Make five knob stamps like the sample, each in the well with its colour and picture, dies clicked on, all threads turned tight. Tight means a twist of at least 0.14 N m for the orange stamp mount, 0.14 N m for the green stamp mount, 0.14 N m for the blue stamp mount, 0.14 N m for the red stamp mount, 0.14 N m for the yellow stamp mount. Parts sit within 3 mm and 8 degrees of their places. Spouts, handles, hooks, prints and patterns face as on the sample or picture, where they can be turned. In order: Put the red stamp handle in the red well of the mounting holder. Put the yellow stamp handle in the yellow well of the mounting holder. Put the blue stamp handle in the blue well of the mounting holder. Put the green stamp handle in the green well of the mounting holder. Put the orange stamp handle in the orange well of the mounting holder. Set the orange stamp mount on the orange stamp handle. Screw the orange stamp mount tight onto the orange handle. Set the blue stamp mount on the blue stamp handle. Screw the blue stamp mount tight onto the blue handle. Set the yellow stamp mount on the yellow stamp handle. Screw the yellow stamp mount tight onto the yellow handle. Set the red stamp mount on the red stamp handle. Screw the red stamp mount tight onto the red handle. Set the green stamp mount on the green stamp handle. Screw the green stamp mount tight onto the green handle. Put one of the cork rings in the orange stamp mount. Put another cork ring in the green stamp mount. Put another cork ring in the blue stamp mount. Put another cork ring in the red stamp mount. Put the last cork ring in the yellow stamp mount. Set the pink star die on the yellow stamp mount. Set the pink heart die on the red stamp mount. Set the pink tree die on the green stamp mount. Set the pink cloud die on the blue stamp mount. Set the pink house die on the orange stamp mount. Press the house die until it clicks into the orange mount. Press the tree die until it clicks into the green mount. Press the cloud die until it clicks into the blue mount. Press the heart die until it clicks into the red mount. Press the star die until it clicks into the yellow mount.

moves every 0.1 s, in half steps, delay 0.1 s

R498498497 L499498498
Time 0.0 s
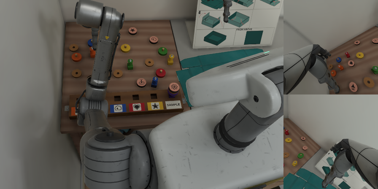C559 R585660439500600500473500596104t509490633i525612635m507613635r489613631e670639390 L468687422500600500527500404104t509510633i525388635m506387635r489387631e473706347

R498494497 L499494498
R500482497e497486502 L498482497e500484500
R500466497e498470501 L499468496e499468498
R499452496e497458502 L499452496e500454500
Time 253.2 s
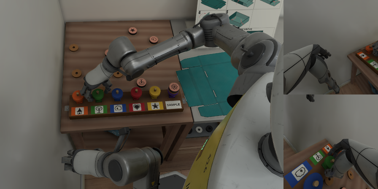C559 R475720375500600501418501443049t513518634i526583635m507583635r489545567e577656415 L475700307497594535600502504104t509510633i525388635m506387635r489387631e518707223

R498494501497398500500r500498504
R499494498497396500500
R498494497499394498500
R500494497499394498500r500500501
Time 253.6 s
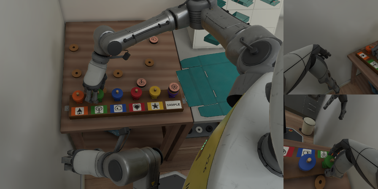C559 R475720375499600501477501403048t513518634i526583635m507583635r489543571e560646417 L475700307497594535600502504104t509510633i525388635m506387635r489387631e518707223

R500494497499396498500
R498496497500396497500
R498496497500402497500
R499496496500436497500
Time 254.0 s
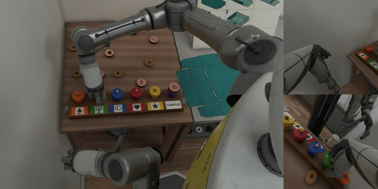C559 R474719375499600499547500412048t513518634i526583635m507583635r489543571e541645411 L475700307497594535600502504104t509510633i525388635m506387635r489387631e519707223

hold
hold
R502498499502500499500
Rt500502500i500499500m500499500
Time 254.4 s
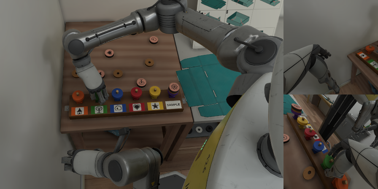C559 R474719375500600500556500417048t513518634i526583635m507583635r489543571e538645409 L475700307497594535600502504104t509510633i525388635m506387635r489387631e519707223

R500498497500502500500t501505500i500495500m500495500
R500498497500504500500t501505500
R502498499500506500500t501505500i500496500m500496500
R502498499500514500500i499499500m500499500
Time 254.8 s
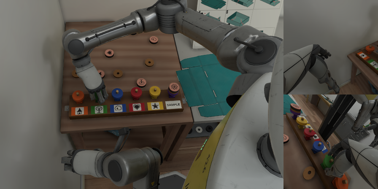C559 R474719375500600500554500416041t514522634i526579635m507579635r489543571e538645410 L475700307497594535600502504104t509510633i525388635m506387635r489387631e519707223

R503498498500550500500t501511498i499496499m500496499r500500498
R503498498501588502500t501519496i499492499m500492498r500500497e573504531
R504500499501608502500t501521495i499490498m500491497r500500497
R504498499498612501500t501521495i499488498m500489497r500500497
